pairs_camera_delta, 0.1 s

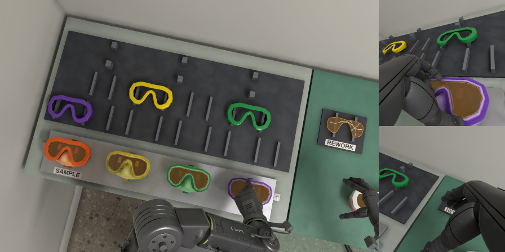R 418 195 942, -46 4 89, 18 -97 14, 81, tips 12 -9 104, 18 87 105, 3 88 106, -10 88 102, -23 85 88. L 193 202 1053, 24 -2 97, 42 90 -8, 45, tips 14 -1 104, 14 -79 105, 5 -37 63, -8 -34 56, -18 -33 50. Base. Camera 1146, 1 -14 -99

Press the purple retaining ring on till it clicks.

R: position x=+1 y=-2 z=+1 rotation rx=-0.2 ry=+0.0 rz=+0.0 thumb thumb_x=+0 thumb_y=+0 thumb_z=+0 index index_x=+0 index_y=-1 index_z=+0 middle middle_x=+0 middle_y=+0 middle_z=+0 ring ring_x=+0 ring_y=+0 ring_z=+0 little little_x=+0 little_y=+2 little_z=-1 | L: position x=+0 y=-1 z=+3 rotation rx=-1.3 ry=-0.1 rz=-0.1 grip=+3 thumb thumb_x=-4 thumb_y=+5 thumb_z=+0 index index_x=-3 index_y=-4 index_z=+0 middle middle_x=+0 middle_y=+0 middle_z=+0 ring ring_x=-1 ring_y=+0 ring_z=+0 little little_x=+0 little_y=+0 little_z=+0 | base forward=+0 left=+0 turn_left=+0.0
